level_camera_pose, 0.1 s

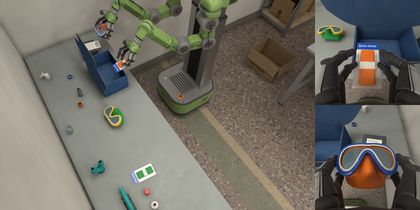R -370 1194 1375, -55 75 -36, -54 0 84, 126, tips 19 -73 146, 18 70 146, -18 52 148, -18 -63 150. L -205 1181 1090, -58 73 -36, -53 0 85, 55, tips 18 36 147, 18 -35 147, -18 -33 150, -18 34 150. Base. Camera 1378, 1 84 54, 100 -1 0
R407798594445575464446500584126t500500500i500500500m500500500r500500500 L449795523442573464447500585055t500500500i500500500m500500500r500500500 B500500500

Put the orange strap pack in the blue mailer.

R408798593445575464446500584124t500502500i500498501m500487501r500513503 L449795522442573464447500585056m500508499r500492499 B500498500
